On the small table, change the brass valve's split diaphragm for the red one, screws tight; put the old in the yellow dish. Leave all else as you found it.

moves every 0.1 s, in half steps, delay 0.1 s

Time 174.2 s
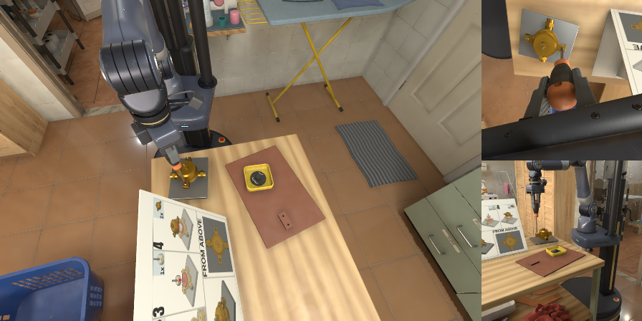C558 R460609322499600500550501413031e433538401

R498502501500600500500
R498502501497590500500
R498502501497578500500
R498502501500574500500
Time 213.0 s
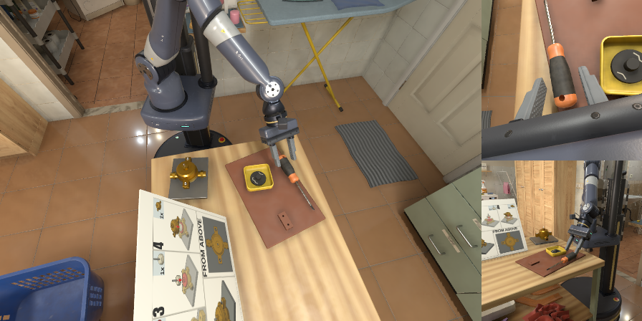C558 R538648343528577442410500456048e468547407

R489402522
R489406522
R491418519
R492440513
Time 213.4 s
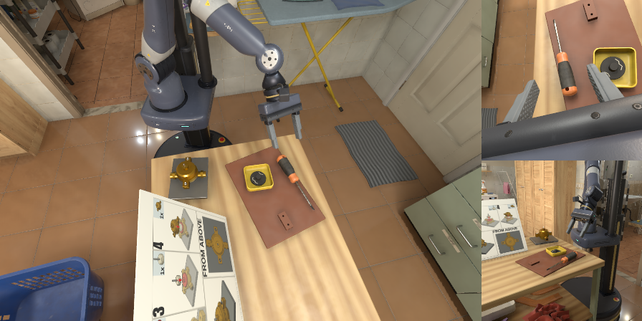C558 R536628347528577442410500456070e457540415

R493460507
R497480502
R498494501
hold
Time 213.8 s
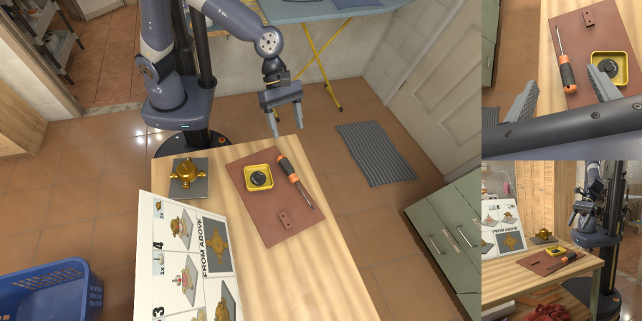C558 R535620349528577442410500456070e452537418

hold
hold
hold
hold
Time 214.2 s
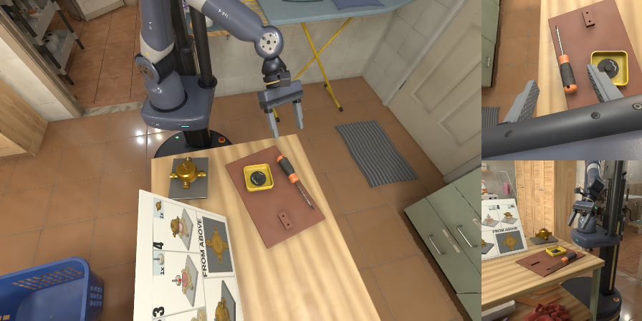C558 R535620349528577442410500456070e452537418

hold
hold
hold
hold
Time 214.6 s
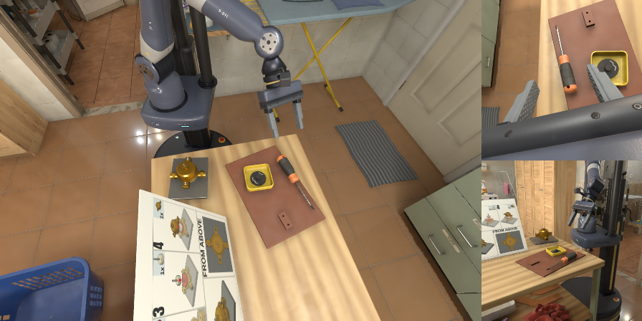C558 R535620349528577442410500456070e452537418

done
